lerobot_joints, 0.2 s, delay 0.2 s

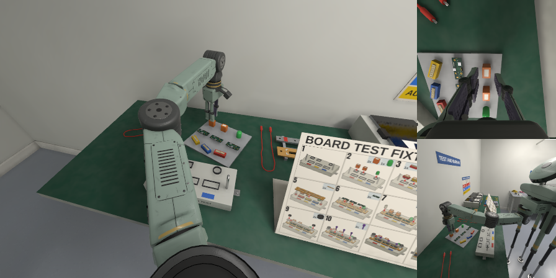R joints -21 100 91 52 81 96 97, 893 -59 74, 0 0 -100, 79 -61 -1, 33. Torso joints 618. Base. Head -3 43. Camera 239 -4 533, 73 -4 -69, -5 -100 0
{"j1.pos": -21.1, "j2.pos": 100.2, "j3.pos": 91.0, "j4.pos": 51.7, "j5.pos": 81.3, "j6.pos": 95.8, "j7.pos": 96.8, "grip.pos": 27, "t1.pos": 618.0, "forward.pos": 0.0, "left.pos": 0.0, "turn_left.pos": 0.0, "pan.pos": -3.0, "tilt.pos": 43.2}

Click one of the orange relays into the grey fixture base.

{"j1.pos": -21.9, "j2.pos": 97.6, "j3.pos": 92.2, "j4.pos": 53.1, "j5.pos": 82.6, "j6.pos": 93.0, "j7.pos": 96.4, "grip.pos": 27, "t1.pos": 618.1, "forward.pos": 0.0, "left.pos": -0.1, "turn_left.pos": 0.0, "pan.pos": -3.0, "tilt.pos": 43.2}
